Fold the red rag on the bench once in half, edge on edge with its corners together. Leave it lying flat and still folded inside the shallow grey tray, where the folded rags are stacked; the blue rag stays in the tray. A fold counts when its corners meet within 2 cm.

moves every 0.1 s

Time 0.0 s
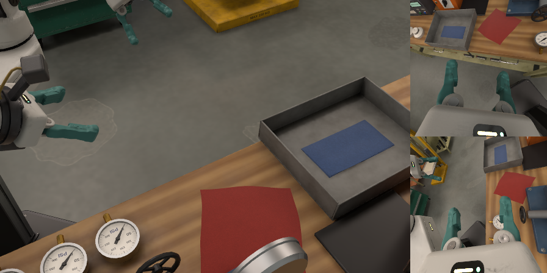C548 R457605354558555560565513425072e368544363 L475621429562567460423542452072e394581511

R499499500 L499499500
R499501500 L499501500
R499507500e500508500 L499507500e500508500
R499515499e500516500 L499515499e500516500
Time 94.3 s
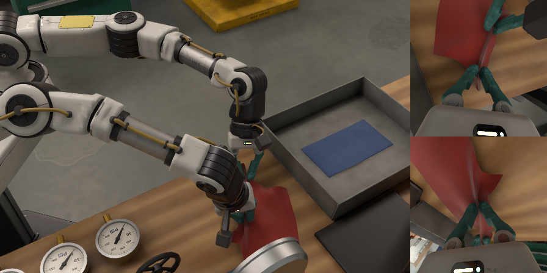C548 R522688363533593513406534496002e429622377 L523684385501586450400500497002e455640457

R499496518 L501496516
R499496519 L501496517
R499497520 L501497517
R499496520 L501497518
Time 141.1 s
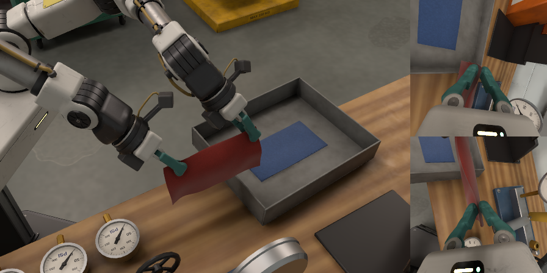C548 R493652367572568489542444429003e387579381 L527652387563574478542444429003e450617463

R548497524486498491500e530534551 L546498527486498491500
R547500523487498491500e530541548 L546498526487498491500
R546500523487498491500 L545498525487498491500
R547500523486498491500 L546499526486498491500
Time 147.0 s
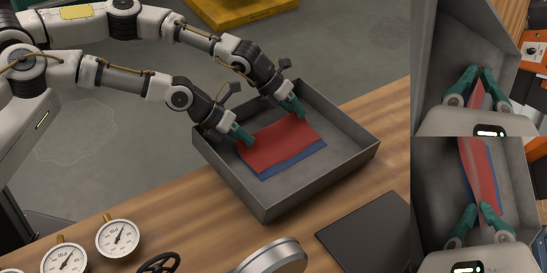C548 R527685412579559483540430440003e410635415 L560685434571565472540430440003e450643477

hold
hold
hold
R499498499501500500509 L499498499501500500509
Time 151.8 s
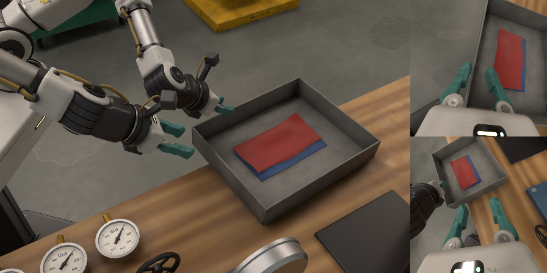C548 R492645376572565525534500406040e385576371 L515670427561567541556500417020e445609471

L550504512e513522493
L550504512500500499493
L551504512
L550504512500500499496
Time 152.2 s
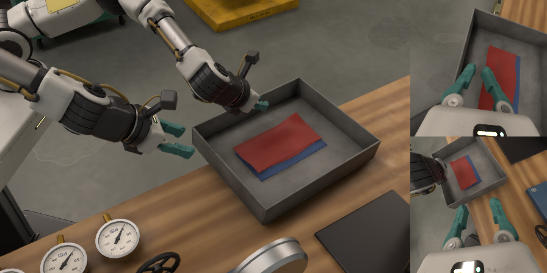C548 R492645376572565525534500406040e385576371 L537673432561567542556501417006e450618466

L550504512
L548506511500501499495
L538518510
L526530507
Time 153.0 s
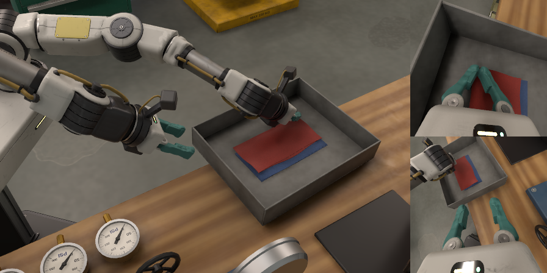C548 R492645376572565525534500406040e385576371 L558688438561567542556500417000e456638449

L498505500
L498503500
L499496500
L497487499
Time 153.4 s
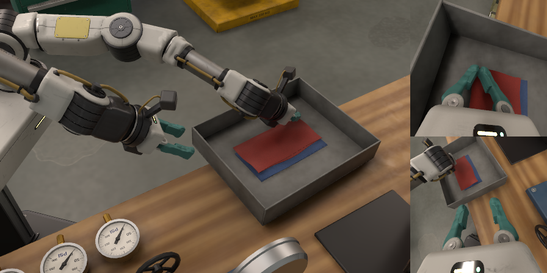C548 R492645376571565525534500406040e385576371 L558687437562567542556500417000e456638449

L489479493499500503500
L478475485497500505500
L467480477494500508500
L460488472493500510500
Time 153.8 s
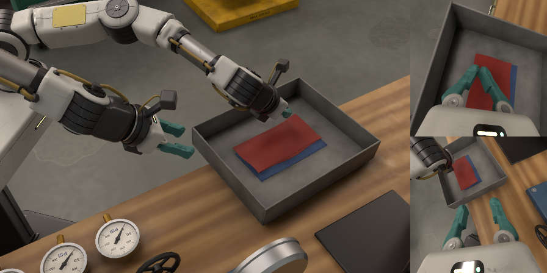C548 R492645376572565526534500406040e385576371 L548679430556574537556500417000e455630455

L457493469493499512500
L457494469493499512500
L456493468492500512500
L457496469493500512500
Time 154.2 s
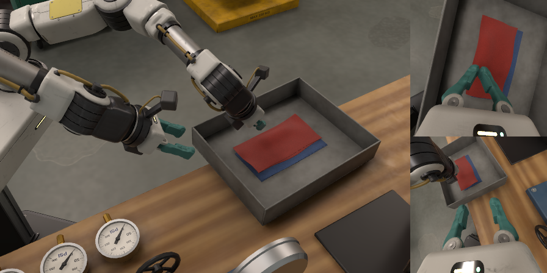C548 R492645376571565526534500406040e385576371 L532677419546584530556500417000e453623459

L465510475494500510500
L474525482496499507500
L486528490497499504500
L494522496499500502500e503514499
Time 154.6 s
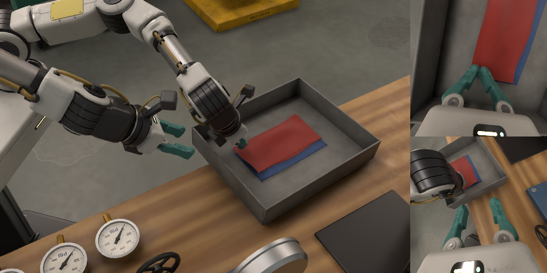C548 R492645376571565525534500406040e385576371 L522686411537590525556500417000e454625459

L498515500
L498510500
L499505500
L499503500
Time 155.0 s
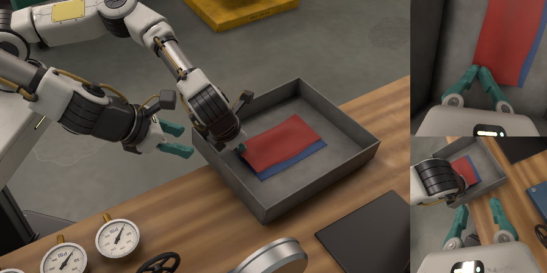C548 R492645376572565525534500406040e385576371 L522689411537590525556500417000e454628459

L499496500
R500500500 L499487501500500500510
L497475506502500497508
L493468513504500494517
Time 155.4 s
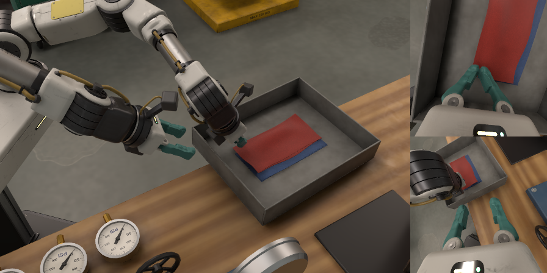C548 R493645376571565526534500406040e385576371 L521684412538589526556500417000e453625460

L490468521507500491500
L488471528509500488529
L488474531510500486500
L486476529509500486519
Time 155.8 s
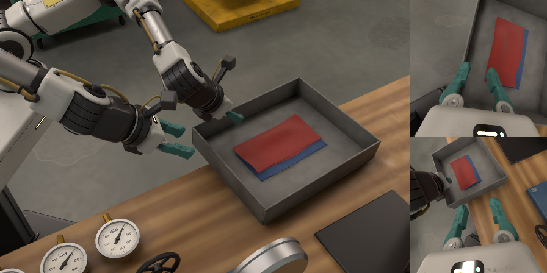C548 R492645376571565526534500406040e385576371 L516671424554576536556500417033e448614469

L479482519508500488500e487482515
L471490507507499491500
L471499495504499495500
L475504488
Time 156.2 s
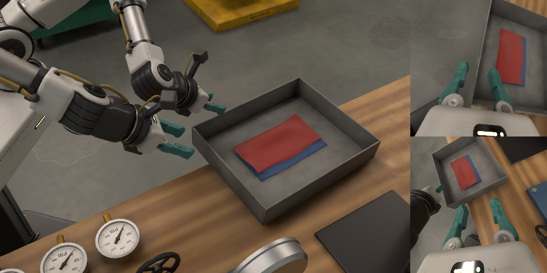C548 R492645376571565525534500406040e385576371 L506668425562567541556499417036e443608473

L485504490
L494501496
hold
hold
L498509500
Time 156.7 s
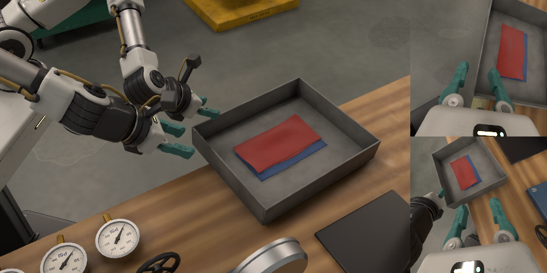C548 R492645376571565525534500406040e385576371 L504669424562567542556500417036e444608471

L498519500
L499523500
L499521500
L499517499
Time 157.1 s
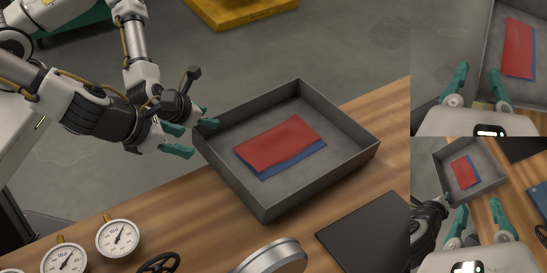C548 R492645376571565525534500406040e385576371 L504678424561567542556500417036e446612470

L499513500
L499506500
hold
hold
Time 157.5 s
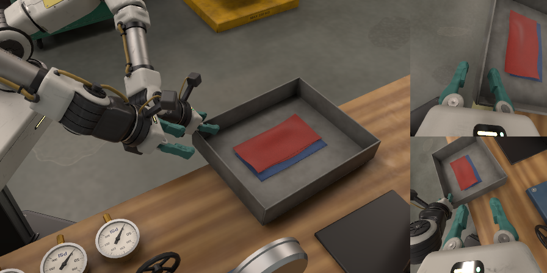C548 R492645376572565525534500406040e385576371 L504681424561567542556500417036e447614470

L499499500500500500476
hold
hold
hold
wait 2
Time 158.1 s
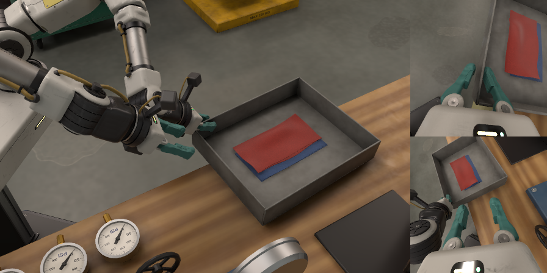C548 R492645376572565525534500406040e385576371 L504681424561567542556500417012e447614470

hold
hold
L499499499500500500488
L499499500501500499500
L498499500
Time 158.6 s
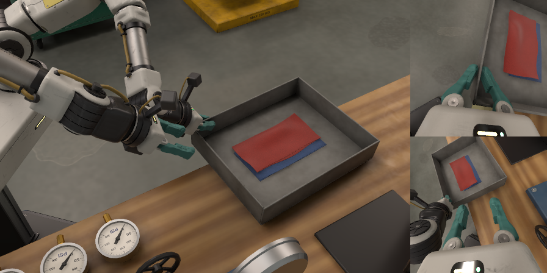C548 R492645376571565525534500406040e385576371 L504681424562567542556500417003e447614469

L498499500500500500500
L502499500
L510499502
L519499503500501500500
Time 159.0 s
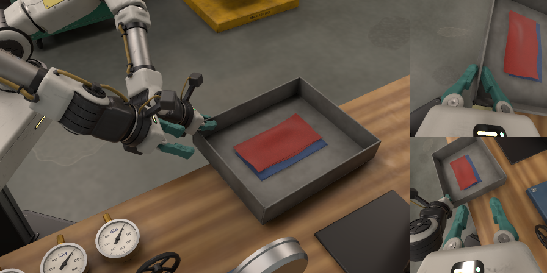C548 R492645376572565525534500406040e385576371 L505681424562567542556500417003e448614469

L525499505
L528499505499501500500
L529499506499501500500
L529499506500501499500
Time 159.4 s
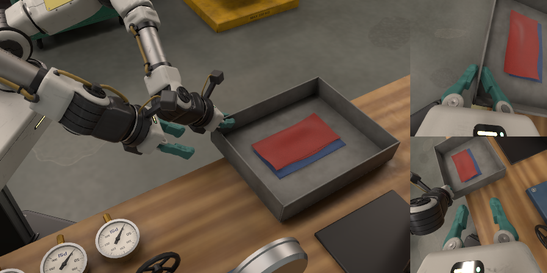C548 R492645376572565525534500406040e385576371 L517681426562567541555501416003e449616468

L529498505500501499500
L530498505500501499500
L530498504500501499500
L529498503
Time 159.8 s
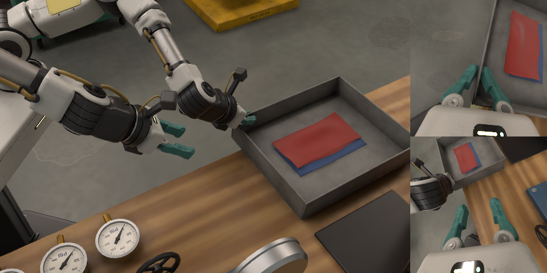C548 R492645376572565525534500406040e385576371 L530681428562567540553501415003e451620466

L529498502
L526498501
L522498500
L514498500
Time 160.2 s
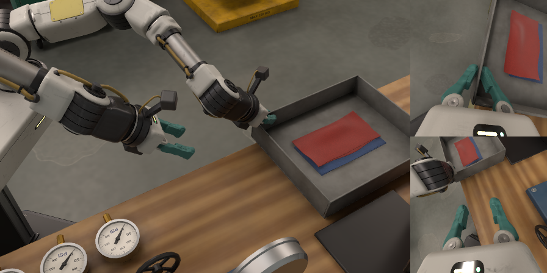C548 R492645376572565525534500406040e385576371 L541681429562567540553501415003e453625460

L506498499
hold
hold
L499498500
hold
hold
L499497500
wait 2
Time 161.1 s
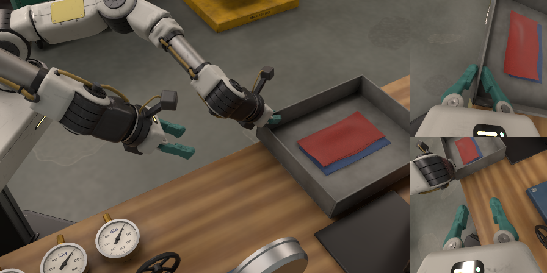C548 R492645376571565525534500406040e385576371 L543681429563567540553501415003e454626459

hold
L499498500500500499516
L499498500500500498520
L499498500500500499500
L498496499
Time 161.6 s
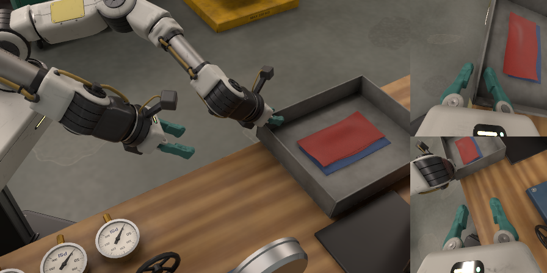C548 R492645376572565525534500406040e385576371 L543681429563566540553500415025e453625459

L498486499
L498473499500501500503
L492463499500506500500e493483514
L484460498500511500504
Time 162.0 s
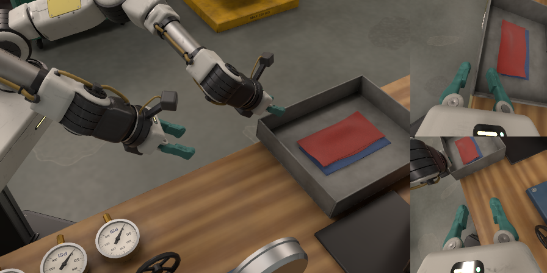C548 R492645376571565526534500406040e385576371 L541669428566566536548500412032e452621462

L479463497500516499500
L477469496500518499505
L475473496500519499500
L476474496501519499500
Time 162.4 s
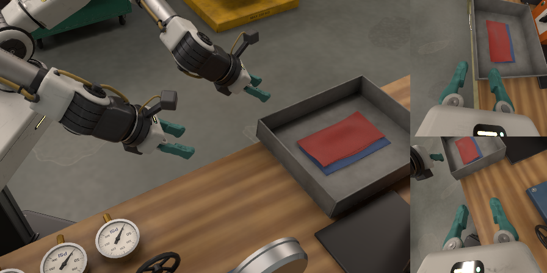C548 R492645376571565526534500406040e385576371 L533658427573565521527500404038e443609474

L479478496501516499500
L484483497500512500500
L490490498500507500500
L496496499500503500503
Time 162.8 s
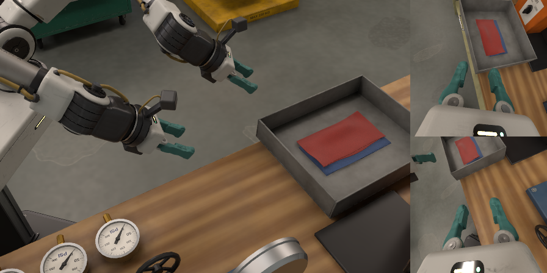C548 R492645376571565526534500406040e385576371 L526651426576564508509501400038e436604481

hold
hold
hold
hold
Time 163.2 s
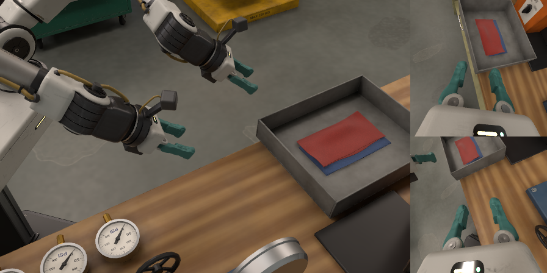C548 R492645376572565525534500406040e385576371 L526651426576564507509500400041e436604481

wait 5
L499500499
hold
hold
hold
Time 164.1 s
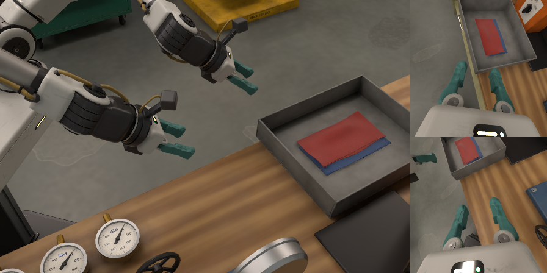C548 R492645376571565525534500406040e385576371 L526651426576564507509500400041e436604481

hold
hold
hold
hold
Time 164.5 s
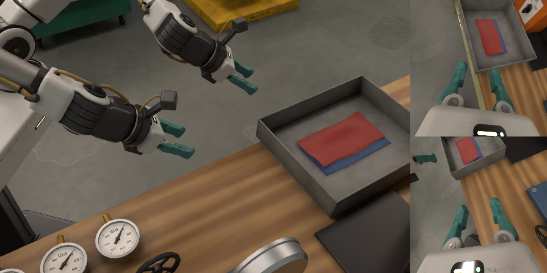C548 R492645376572565525534500406040e385576371 L526651426576564507509500400041e436604481

hold
hold
hold
hold
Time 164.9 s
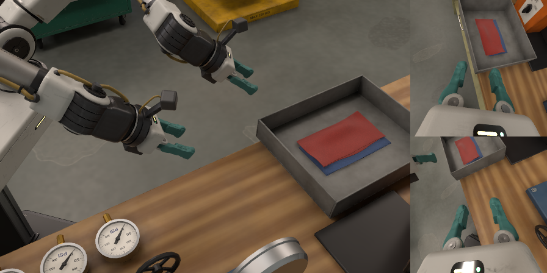C548 R492645376572565525534500406040e385576371 L526651426576564507509500400041e436604481

done
